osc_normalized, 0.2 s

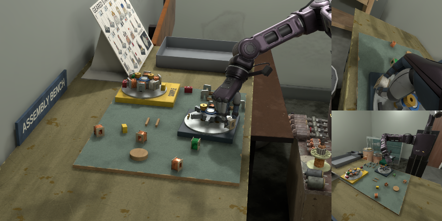R 359 -237 62, -12 11 -99, 53 85 3, 10, tips 13 23 104, 13 54 105, 6 37 53, -8 34 48, -18 34 43. Base. Camera 245 1136 734, 19 -88 -43, -97 -22 3

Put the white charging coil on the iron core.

[0.011, -0.007, 0.002, -0.001, -0.013, 0.001, 1.00, 0.000, 0.000, 0.000, 0.000, 0.000, 0.000, 0.000, 0.000, 0.000, 0.000, 0.000, 0.000, 0.000, 0.000, 0.000, 0.000, 0.000, 0.000]
